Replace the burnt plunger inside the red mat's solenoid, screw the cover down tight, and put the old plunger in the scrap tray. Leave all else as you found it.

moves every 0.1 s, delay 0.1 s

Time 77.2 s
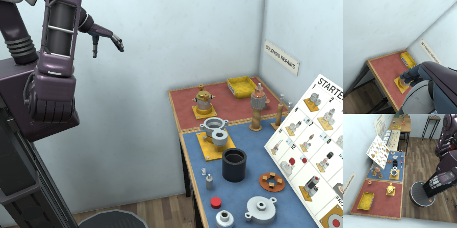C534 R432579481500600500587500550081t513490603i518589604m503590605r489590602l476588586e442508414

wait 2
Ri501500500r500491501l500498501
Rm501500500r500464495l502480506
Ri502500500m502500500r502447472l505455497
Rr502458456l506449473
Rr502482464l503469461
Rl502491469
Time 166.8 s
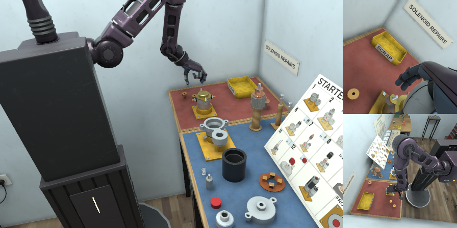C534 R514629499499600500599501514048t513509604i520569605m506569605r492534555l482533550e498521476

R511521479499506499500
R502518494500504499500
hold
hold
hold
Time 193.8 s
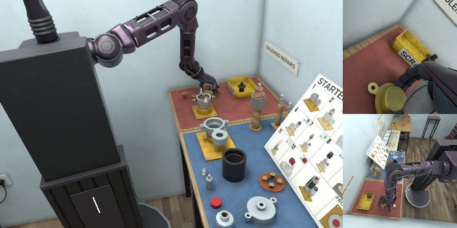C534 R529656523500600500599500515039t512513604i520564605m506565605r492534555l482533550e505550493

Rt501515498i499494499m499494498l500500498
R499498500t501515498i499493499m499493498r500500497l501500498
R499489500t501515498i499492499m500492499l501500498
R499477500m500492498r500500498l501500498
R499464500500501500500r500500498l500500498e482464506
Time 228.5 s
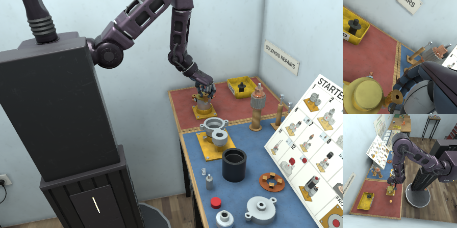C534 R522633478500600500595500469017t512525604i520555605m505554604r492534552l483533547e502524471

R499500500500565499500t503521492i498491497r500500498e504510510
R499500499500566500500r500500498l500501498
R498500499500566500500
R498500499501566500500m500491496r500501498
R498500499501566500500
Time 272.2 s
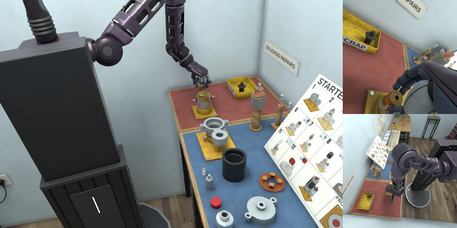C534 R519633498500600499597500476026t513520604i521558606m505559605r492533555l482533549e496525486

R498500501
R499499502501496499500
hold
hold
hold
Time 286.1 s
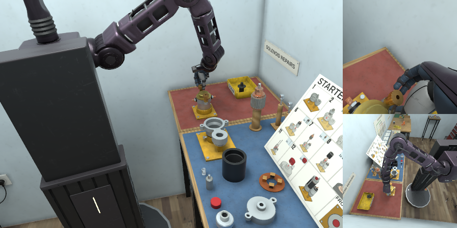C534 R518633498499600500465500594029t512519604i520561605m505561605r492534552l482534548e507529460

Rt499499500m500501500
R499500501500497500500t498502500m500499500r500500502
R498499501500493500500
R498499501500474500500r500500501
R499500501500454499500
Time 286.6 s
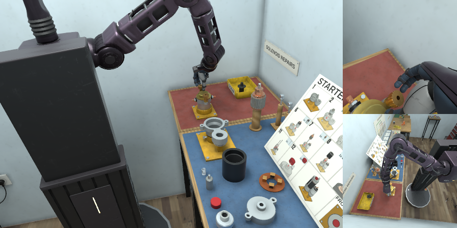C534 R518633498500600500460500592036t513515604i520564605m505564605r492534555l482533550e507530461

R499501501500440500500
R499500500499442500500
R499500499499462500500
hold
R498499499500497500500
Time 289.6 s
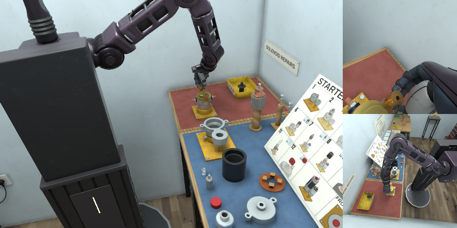C534 R519633499500600500465500594014t505526603i520552605m504552605r492534548l482533544e507530459

Rt516526489i497486495r499501499
Rt509513497i499493498m500493498r500501500
R499499500t499500500i500499500m501500500r500500501l500499500
Rt500498500i500502500m500502500r500499500
Rt500496500i499504500m500504500
Rt503490500i500510499m500510499r500500502l500500501
Rt506483500i500519499m500517499r500500503l501499503
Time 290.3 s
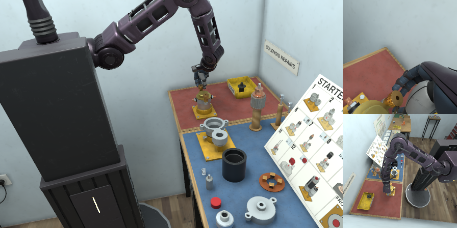C534 R519633498500600500465500594021t504522603i520556605m504556605r492534548l482533543e507530460

Rt506487501i500514500m501513500l501499505
R498499500t505493501r500499505
Ri499500501
Rt502500500r500500503l500501502
R499492500l500500501
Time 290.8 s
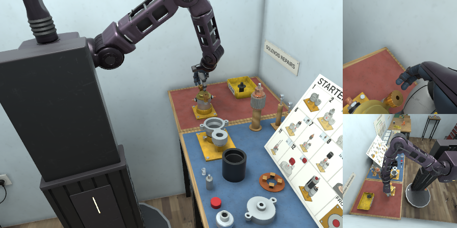C534 R519633498500600500465500594051t512508604i520571605m505571605r492533554l482532548e507529459

R499478501r500500501l500500501
R498462501l500500501
R498451501
R498450500
R498458500e475474506
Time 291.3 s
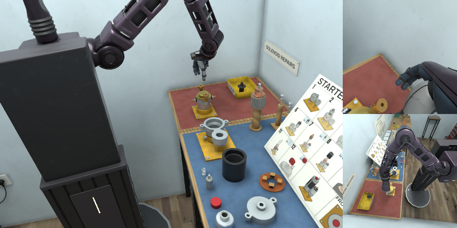C534 R519618498500600500465500594050t512508604i520570606m505571605r492533555l482533550e500520460

R499473500e484484505
R500487501e493493503
Re500499501
hold
hold
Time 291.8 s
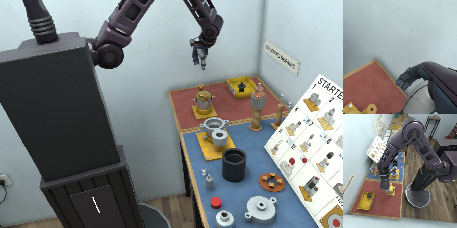C534 R519608498500600500465500594050t512508604i520570606m505571605r492533555l482533550e493512461

hold
hold
hold
hold
hold
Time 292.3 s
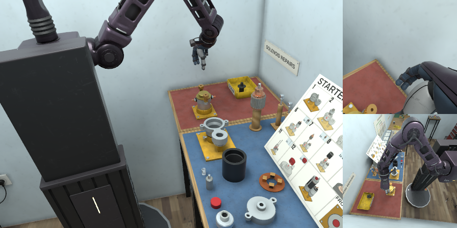C534 R519608498500600500465500594050t512508604i520570606m505571605r492533555l482533550e493512461

hold
hold
hold
hold
hold
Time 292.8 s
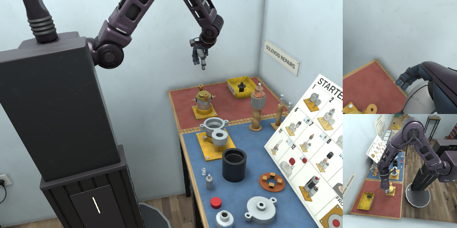C534 R519608498500600500465500594050t512508604i520570606m505571605r492533555l482533550e493512461

done
